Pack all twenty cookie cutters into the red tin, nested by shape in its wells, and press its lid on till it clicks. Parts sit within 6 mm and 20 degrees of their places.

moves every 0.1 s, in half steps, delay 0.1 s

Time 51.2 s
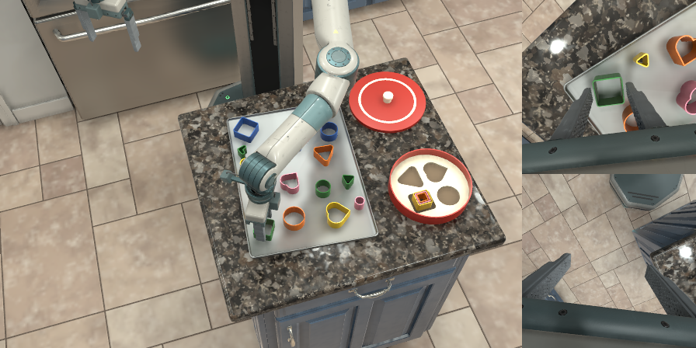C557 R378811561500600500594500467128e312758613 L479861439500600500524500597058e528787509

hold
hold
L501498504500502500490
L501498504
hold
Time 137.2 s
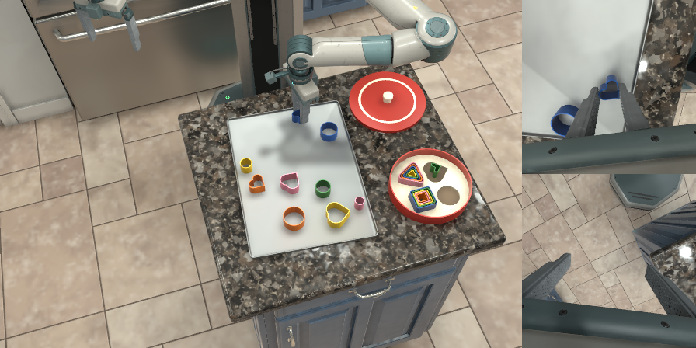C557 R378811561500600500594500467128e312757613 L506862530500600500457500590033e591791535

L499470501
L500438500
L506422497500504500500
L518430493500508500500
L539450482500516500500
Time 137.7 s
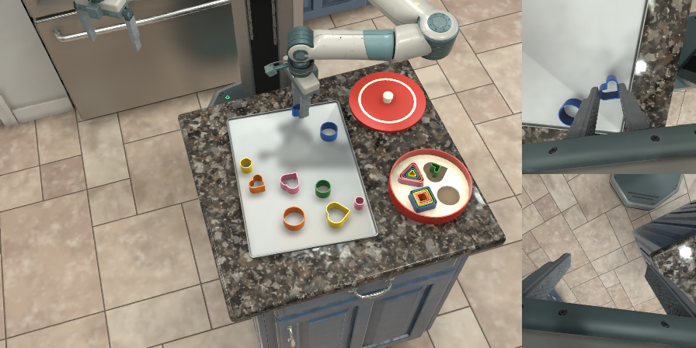C557 R378811561500600500594500467128e312757613 L506854530500600500458500591033e591788535

L563468469500524500500
L586480455500530500500e564474560
L604488442500532500500e569470570
L615492436499534499500
L621494433499534499500
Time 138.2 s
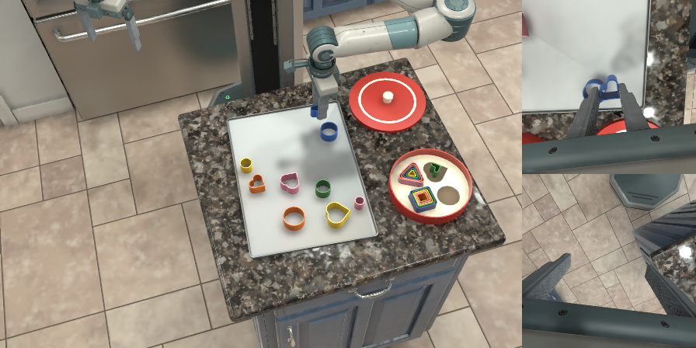C557 R378811561500600500594500467128e312757613 L522847521500600501476499597033e602782544

L624496433499534499500
L624498433499534499500
L624498433499536499500
L624498433499536499500
L624498433499536499500
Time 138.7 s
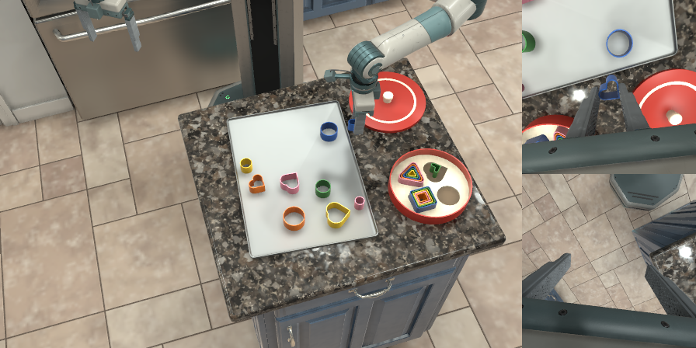C557 R378811561500600500594500467128e312757613 L547847507500600501500499600033e613778559

L624498433499534499500
L624498433499534499500
L624496433497534500500
L622498432497536500500
L621502433497536497500
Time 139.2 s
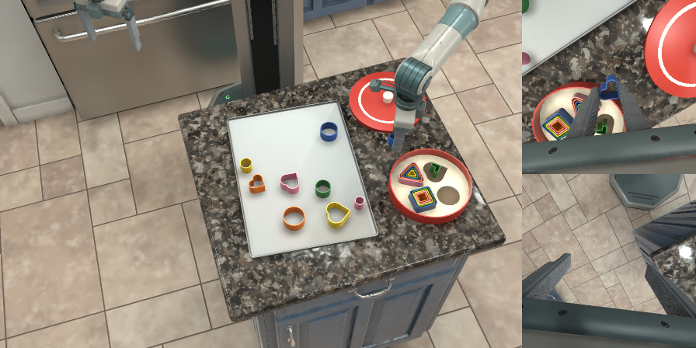C557 R378811561500600500594500467128e312757613 L573847493499600501525499597033e617777565

L614510438497534497500
L601514445497530497500
L581516456497526497500
L556514471499520499500
L534510483500514497500
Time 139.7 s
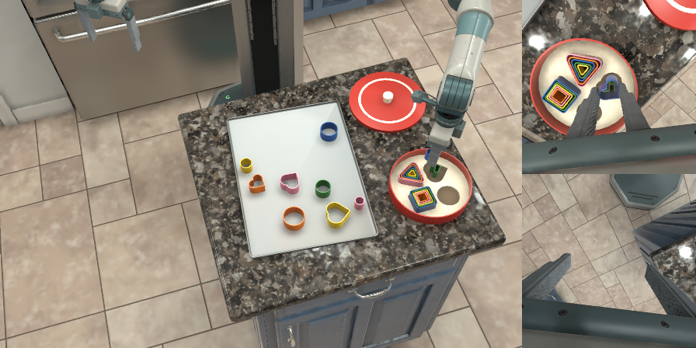C557 R378811561500600500594500467128e312757613 L594850481499600500545500589033e616778564

hold
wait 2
L499498501
hold
L497500503
L496506501
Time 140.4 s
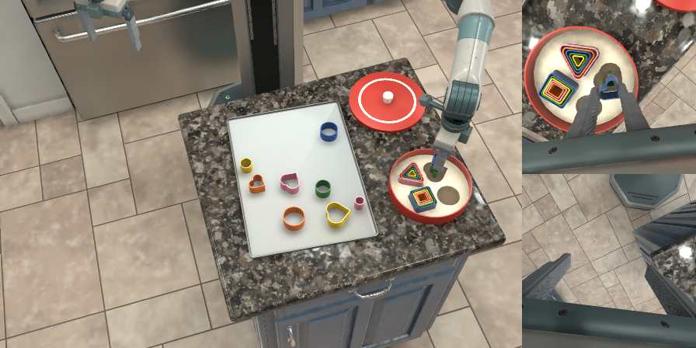C557 R378811561500600500594500467128e312757613 L598851479500600501549499587033e615778562

L493516502
L496528501
L497536503
L497540503e497502494
L497538503
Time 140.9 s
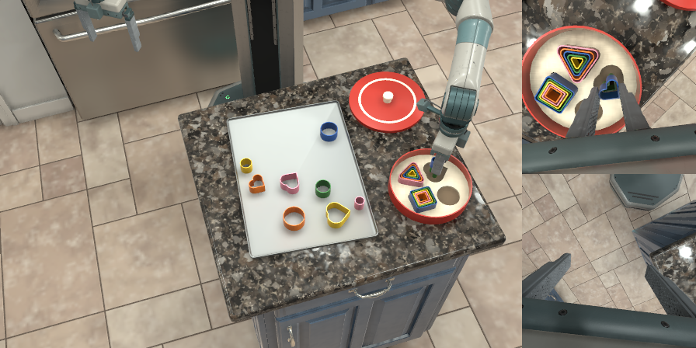C557 R378811561500600500594500467128e312757613 L597856479500600501549499587033e614779562

L499530501
L500522503
hold
hold
hold
